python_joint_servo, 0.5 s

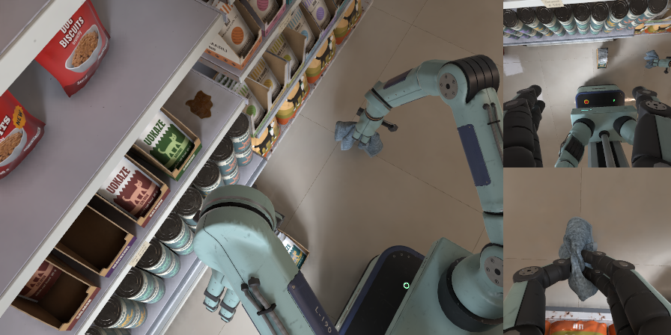R joints 34 54 -7 94 -34 24 -107, 507 -537 166, 2 -1 -100, 1 100 -1, 0, tips 0 -26 174, 15 -5 175, -15 -5 174. L joints -38 24 -10 58 -66 137 63, 522 106 866, 0 0 -100, 0 -100 0, 152, tips 0 92 177, 15 -91 178, -15 -91 178. Torso joints 27. Camera 428 171 1660, 22 -25 -94, -84 -54 -5
right.servo_j([0.595, 0.938, -0.122, 1.649, -0.601, 0.417, -1.875])
right.gripper.move(0.000)
right.move_thumb(0.000, -0.026, 0.174)
right.move_index(0.015, -0.005, 0.175)
right.move_middle(-0.015, -0.005, 0.174)
left.servo_j([-0.658, 0.424, -0.174, 1.010, -1.152, 2.393, 1.102])
left.gripper.move(0.152)
left.move_thumb(0.000, 0.092, 0.177)
left.move_index(0.015, -0.091, 0.178)
left.move_middle(-0.015, -0.091, 0.178)
torso.move(0.027)

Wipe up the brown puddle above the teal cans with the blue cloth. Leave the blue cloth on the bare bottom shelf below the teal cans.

right.servo_j([0.467, 0.666, -0.129, 1.859, -0.594, 0.442, -1.776])
right.move_thumb(0.000, -0.012, 0.169)
right.move_index(0.015, -0.013, 0.170)
right.move_middle(-0.015, -0.013, 0.170)
left.servo_j([-0.657, 0.423, -0.174, 1.012, -1.151, 2.391, 1.105])
